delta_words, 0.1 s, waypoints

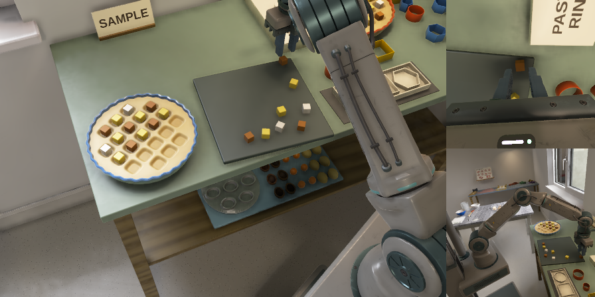R 161 768 864, 0 100 0, 89 0 46, 27. Camera 829, 0 81 58, 100 -1 0

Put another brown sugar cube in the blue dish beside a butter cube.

R left 1 down 21 tipaway 0
